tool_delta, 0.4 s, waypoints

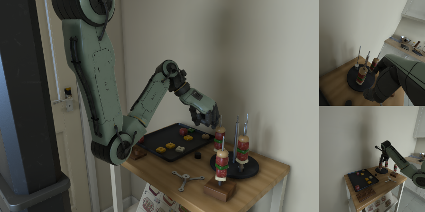R 176 396 962, 16 95 26, 85 0 -52, 29, tips 20 23 149, 20 89 150, 8 53 89, -14 49 79. Base. Camera 584, 0 32 95, 100 1 0

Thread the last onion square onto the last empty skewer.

R501453517515494446501t500500500i500500500m500500500r500500499 B500500500
